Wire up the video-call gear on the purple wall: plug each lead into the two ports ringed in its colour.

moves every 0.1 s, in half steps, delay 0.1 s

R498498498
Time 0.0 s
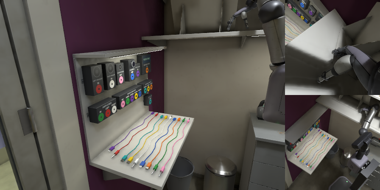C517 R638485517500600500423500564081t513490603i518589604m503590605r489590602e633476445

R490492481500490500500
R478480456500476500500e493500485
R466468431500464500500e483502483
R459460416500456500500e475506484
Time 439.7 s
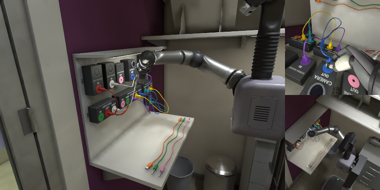C517 R490547488460511591505599490000t513530605i513548606m506537554r491536548e568525482

R492498503
R494498501498500502500
R494498501496500504500
R494500501500500500500t500510497i502490497
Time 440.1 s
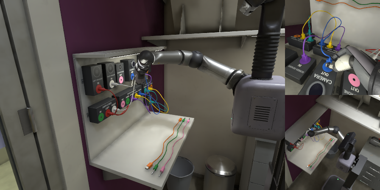C517 R488547488460511591505599490000t513530605i513548606m506537554r491536548e567525481

R492500503506500497500t500512496i502489496
R492500503506500497500t500513495i502487495m500500499
R492500503500498500500t500515495i502485495r500500499
Rt500516494i503484494
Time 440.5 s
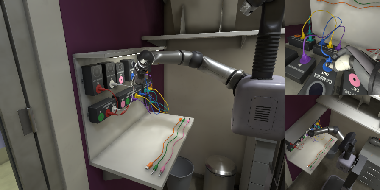C517 R488547489461510591505599491000t514531605i513548606m506537554r491536548e567525480

Rt500516494i503483493
R494500503498500502500t500516494
hold
hold
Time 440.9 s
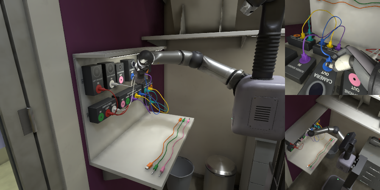C517 R488547489460511591505599490000t515531605i513548606m506537553r491536547e567525481

hold
R492498501496502502500t500522490i504477489
R490498501496504504500t501524489i505476488
R492500503504500502500
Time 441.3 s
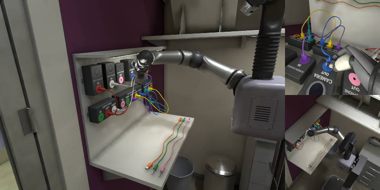C517 R488547489461512591504599489000t515532604i514548606m506537553r491536547e567525481

R493504507512494501500
R492504505514496499500
R488502503508502501500
R488498503494500499500
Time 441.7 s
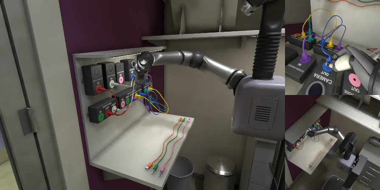C517 R488547489460508591504600493000t515532604i513548606m506537553r491536547e567526481

R489494507484498501500
R489494507488496501500
R489498509496500502500
hold
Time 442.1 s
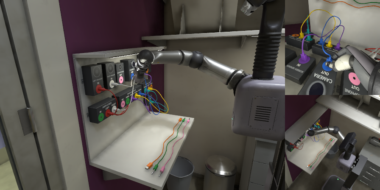C517 R487547489459513591504599488000t515532604i513548606m506537553r491536547e567526481

R488500505504502502500
hold
hold
R489500507
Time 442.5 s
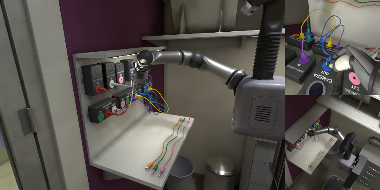C517 R487547489460511591503599489000t515532604i513548606m506537553r491536547e567526480

hold
R489500507500498500500t500525488i505473486m500501500
R491500509502496498500t501526487i506472485
R491500511504496496500
R491502513507494493500t501527487
R491502511507494493500
